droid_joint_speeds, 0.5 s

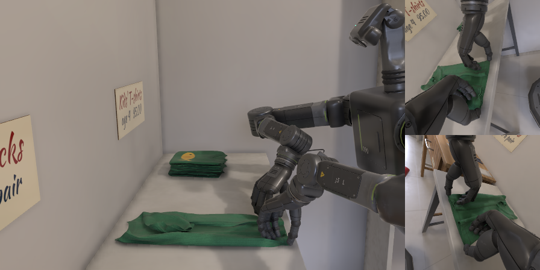R joints 88 29 -94 133 42 -75 70, 369 10 17, 1 0 -100, 79 62 1, 31, tips 15 23 125, 21 70 125, 4 70 125, -13 70 121, -27 72 109. L joints 88 65 -92 137 61 -51 28, 371 138 18, 0 0 -100, -62 79 0, 27, tips 15 -26 125, 21 -68 126, 4 -68 125, -13 -68 121, -27 -71 110. Torso joints 183. Base. Camera 556 998 459, 1 -98 -21, -100 0 -3

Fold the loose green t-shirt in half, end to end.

[-0.02, 0.01, -0.01, 0.01, -0.08, 0.01, 0.02, 0.85, 0.000, 0.018, 0.000, -0.001, -0.017, -0.001, 0.000, -0.023, -0.001, 0.000, -0.019, 0.000, -0.001, -0.016, 0.000, 0.00, -0.02, 0.00, -0.01, 0.00, 0.00, 0.01, 0.90, 0.000, -0.019, 0.000, -0.001, 0.021, 0.000, 0.000, 0.021, -0.001, 0.001, 0.019, 0.000, 0.000, 0.021, 0.000, 0.000, 0.000, 0.000, 0.000]
